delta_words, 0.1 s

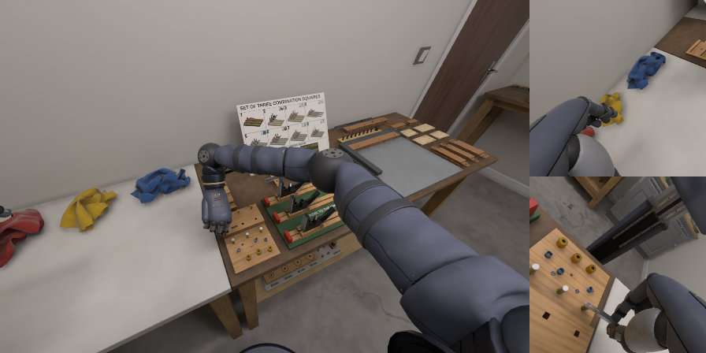R -131 508 316, -19 98 -7, 36 0 -93, 0, tips 15 42 124, 16 56 125, 7 45 63, -10 43 55, -22 42 51. L -436 264 141, 0 100 0, 24 0 -97, 96, tips 15 12 123, 21 -106 124, 4 -106 125, -13 -107 122, -28 -104 102. Base. Camera 569, 0 68 74, 100 0 0

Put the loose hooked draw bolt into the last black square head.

R right 31 up 22 away 20 cw 4t501508497i501492497m500500500r500500500l500499500 L right 1 B500500500
